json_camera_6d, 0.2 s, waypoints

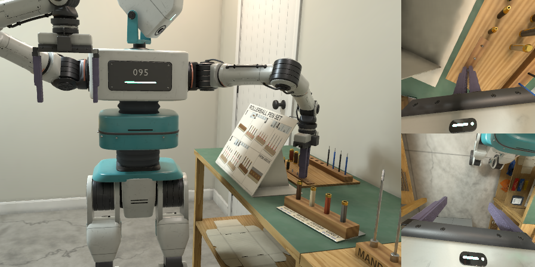R -351 -95 1042, -3 98 21, 98 -1 20, 128. L 395 158 1516, -3 98 21, 61 -15 78, 6. Base. Camera 486, 3 -98 -21
{"right": {"position": [-0.351, -0.095, 1.042], "rotation": [-0.197, -0.210, 0.958, 0.980, -0.011, 0.200], "gripper": 0.128}, "left": {"position": [0.395, 0.158, 1.516], "rotation": [-0.796, -0.150, 0.587, 0.605, -0.147, 0.782], "gripper": 0.006}, "base": [0.000, 0.000, 0.000]}

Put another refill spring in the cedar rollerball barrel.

{"right": {"position": [-0.351, -0.095, 1.042], "rotation": [-0.197, -0.210, 0.957, 0.980, -0.011, 0.200], "gripper": 0.128}, "left": {"position": [0.395, 0.158, 1.516], "rotation": [-0.796, -0.150, 0.587, 0.605, -0.148, 0.783], "gripper": 0.000}, "base": [0.000, 0.000, 0.000]}
